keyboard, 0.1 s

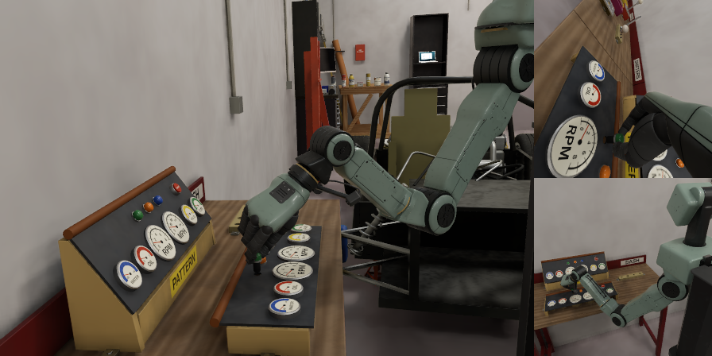R -38 353 858, -41 86 29, -63 -4 -78, 5, tips 20 39 148, 21 73 150, 8 54 76, -14 52 68. Base. Camera 450, -1 23 97, 100 5 0

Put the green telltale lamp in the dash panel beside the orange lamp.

> f1 x5
